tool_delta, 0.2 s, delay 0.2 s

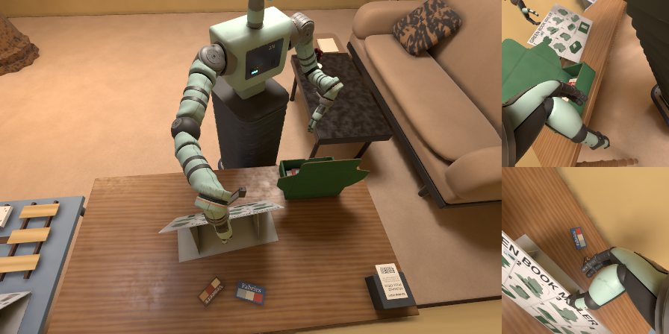R -70 711 243, -11 87 48, 20 50 -85, 43, tips 13 11 104, 18 67 105, 3 68 105. L 332 866 814, 0 100 0, 52 0 85, 67, tips 13 1 105, 18 -79 106, 4 -79 105. Base. Camera 1769, 1 84 54, 100 -2 0

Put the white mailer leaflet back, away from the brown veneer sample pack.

R500499529500500500501t500500500i500500500m500500500 L500500500t500500500i500500500m500500500 B500500500
